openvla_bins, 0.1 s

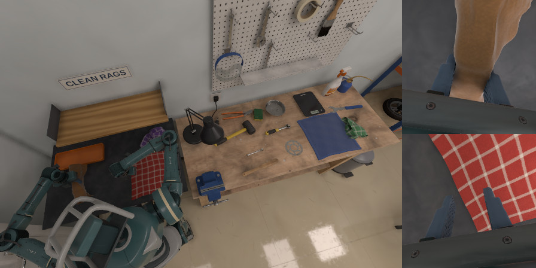R -424 228 1133, -3 24 97, 100 1 3, 40. L -763 302 1146, 3 47 88, 89 -41 18, 34. Base. Camera 1218, -4 -47 -88

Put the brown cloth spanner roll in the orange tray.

128 128 128 128 128 128 93 126 127 129 127 120 117 57 128 128 128
